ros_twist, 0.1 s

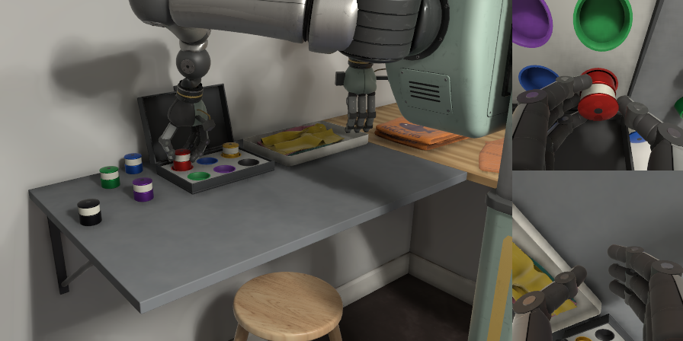R 416 -106 115, 9 -6 -99, -85 51 -11, 24, tips 0 -21 145, 23 20 147, 0 20 147, -23 19 147. L 632 265 60, 24 4 -97, -1 100 4, 40, tips 0 30 145, 23 -15 146, 0 -27 147, -23 -17 147. Base. Camera -461 869 479, 75 -56 -35, -61 -79 -1

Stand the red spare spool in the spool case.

right_twist: {linear: {x: 0.000, y: 0.000, z: 0.000}, angular: {x: 0.00, y: 0.00, z: 0.00}}
right_gripper: {position: 0.024}
right_thumb: {thumb_x: 0.000, thumb_y: 0.000, thumb_z: 0.000}
right_index: {index_x: 0.000, index_y: 0.000, index_z: 0.000}
right_middle: {middle_x: 0.000, middle_y: 0.000, middle_z: 0.000}
right_ring: {ring_x: 0.000, ring_y: 0.000, ring_z: 0.000}
left_twist: {linear: {x: -0.003, y: 0.000, z: -0.029}, angular: {x: 0.00, y: 0.00, z: 0.00}}
left_gripper: {position: 0.025}
left_thumb: {thumb_x: 0.000, thumb_y: 0.000, thumb_z: 0.000}
left_index: {index_x: 0.000, index_y: 0.000, index_z: 0.000}
left_middle: {middle_x: 0.000, middle_y: 0.000, middle_z: 0.000}
left_ring: {ring_x: 0.000, ring_y: 0.000, ring_z: 0.000}
cmd_vel: {linear: {x: 0.000, y: 0.000}, angular: {z: 0.00}}
